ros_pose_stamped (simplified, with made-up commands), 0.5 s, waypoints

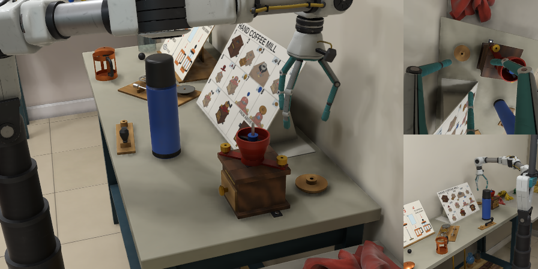R 625 -455 193, -8 0 -100, -87 49 7, 111, tips 0 -61 199, 54 31 199, -55 31 199. Base. Camera -64 -1376 733, 38 80 -46, 90 -44 -4
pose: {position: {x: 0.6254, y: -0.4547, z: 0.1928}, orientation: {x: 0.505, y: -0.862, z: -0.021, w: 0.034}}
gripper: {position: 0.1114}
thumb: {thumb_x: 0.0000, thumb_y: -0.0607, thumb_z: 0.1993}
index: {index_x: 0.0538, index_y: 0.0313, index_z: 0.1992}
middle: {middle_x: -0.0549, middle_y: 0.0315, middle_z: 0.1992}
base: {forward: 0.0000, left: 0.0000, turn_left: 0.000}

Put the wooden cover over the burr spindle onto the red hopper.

pose: {position: {x: 0.6533, y: -0.4830, z: 0.1321}, orientation: {x: 0.537, y: -0.844, z: 0.001, w: 0.003}}
gripper: {position: 0.0658}
thumb: {thumb_x: 0.0000, thumb_y: -0.0363, thumb_z: 0.1993}
index: {index_x: 0.0332, index_y: 0.0193, index_z: 0.1992}
middle: {middle_x: -0.0338, middle_y: 0.0195, middle_z: 0.1992}
base: {forward: 0.0001, left: 0.0001, turn_left: 0.000}
